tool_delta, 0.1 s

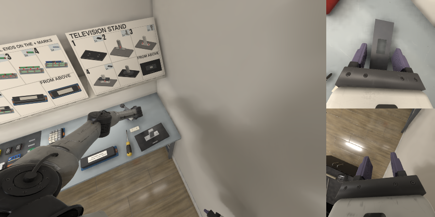R 185 732 -94, -47 82 33, 57 0 82, 48. L -270 889 538, -51 78 36, 58 0 81, 63. Base. Head 40 56. Camera 913, 0 83 56, 100 0 0

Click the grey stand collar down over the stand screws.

R500500500 L499500499500500500460 B500500500 E500500
